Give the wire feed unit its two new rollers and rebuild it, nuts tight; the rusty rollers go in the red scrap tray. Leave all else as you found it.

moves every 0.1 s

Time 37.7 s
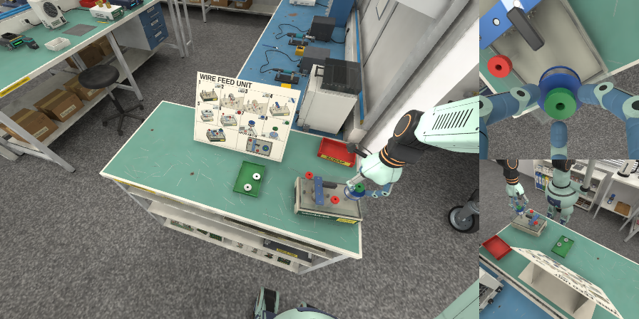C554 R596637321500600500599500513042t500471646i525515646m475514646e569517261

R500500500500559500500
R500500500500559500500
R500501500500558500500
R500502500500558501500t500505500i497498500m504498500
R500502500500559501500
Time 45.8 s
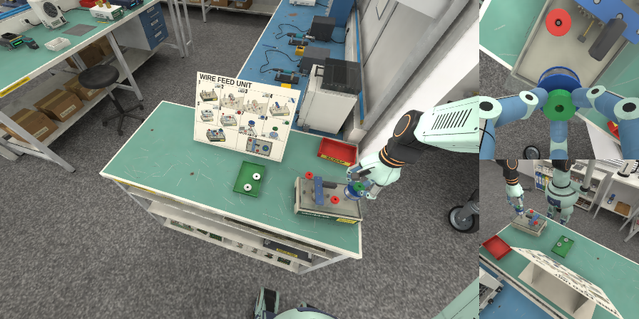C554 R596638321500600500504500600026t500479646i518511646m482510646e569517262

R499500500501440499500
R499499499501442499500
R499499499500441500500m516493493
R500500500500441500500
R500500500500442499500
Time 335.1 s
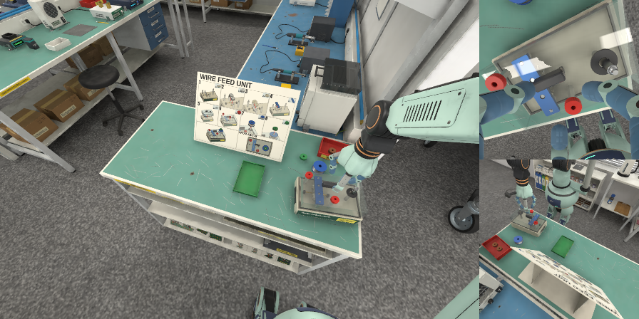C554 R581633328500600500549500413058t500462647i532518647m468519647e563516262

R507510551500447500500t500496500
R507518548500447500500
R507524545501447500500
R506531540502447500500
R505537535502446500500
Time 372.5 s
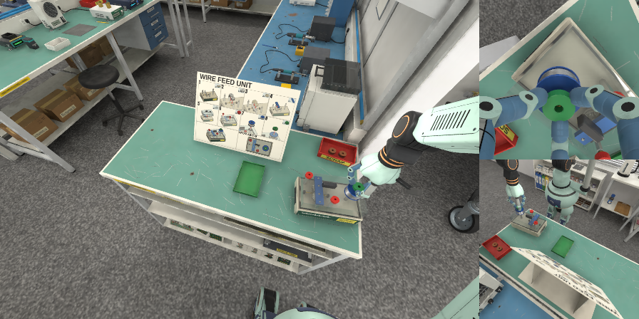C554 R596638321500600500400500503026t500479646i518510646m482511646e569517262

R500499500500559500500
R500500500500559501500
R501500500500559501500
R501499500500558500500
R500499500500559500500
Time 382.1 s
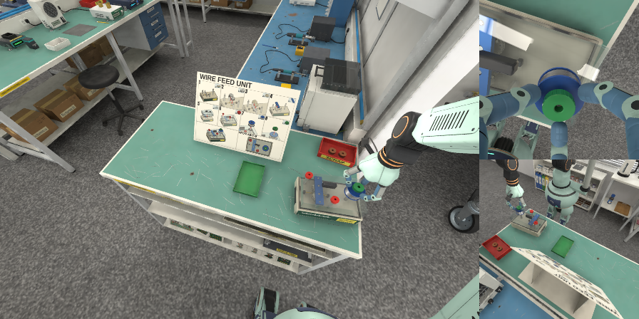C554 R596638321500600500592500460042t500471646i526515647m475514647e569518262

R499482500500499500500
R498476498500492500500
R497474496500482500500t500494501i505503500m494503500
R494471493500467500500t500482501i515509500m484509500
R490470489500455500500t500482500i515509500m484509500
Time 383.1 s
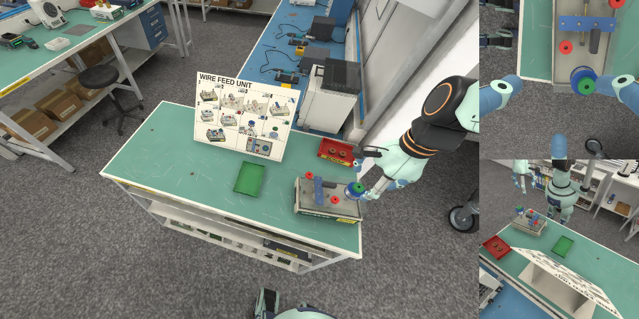C554 R585610308501600501554499584079t500452647i541524647m459524647e558507238

R479481477499446500500
R480484478499445500500
R481488479499445500500
R484492482499446500500
R488496486499451500500
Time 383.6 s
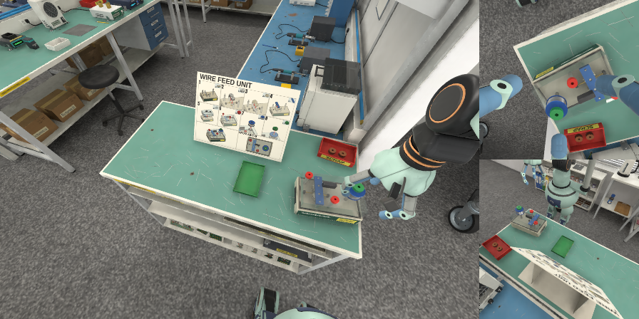C554 R575603297501600500456500590079t500452647i541524647m459524647e552504222

R492500491500463501500
R495501495500477501500
R498502497499490500500
R499502499
R500502500500500500500
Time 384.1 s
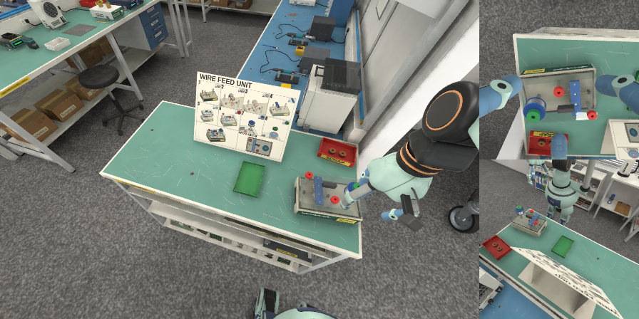C554 R573604295500600500431501573079t500452647i541524647m459524647e552504219

hold
hold
hold
hold
hold
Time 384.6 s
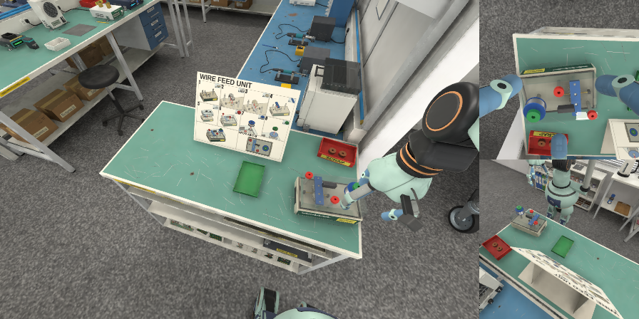C554 R573604295500600500432500573079t500452647i541524647m459524647e552504219

hold
hold
hold
hold
hold
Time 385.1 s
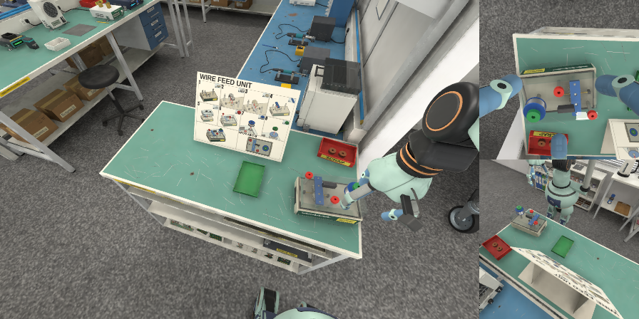C554 R573604295500600500432500573079t500452647i541524647m459524647e552504219

done
